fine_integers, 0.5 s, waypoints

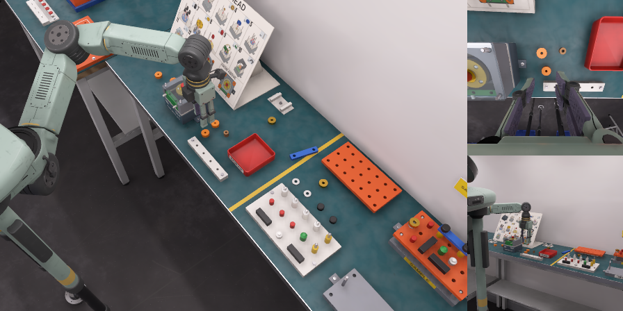R 669 -198 100, -1 0 -100, -31 -95 0, 39. Base. Camera 48 -783 1144, 44 34 -83, 58 -82 -3
66930,-19797,10009,-30993,4925,109,3871,0,0,0

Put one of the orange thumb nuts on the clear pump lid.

66855,-19926,6115,-31041,4926,102,3823,-8,-12,-1
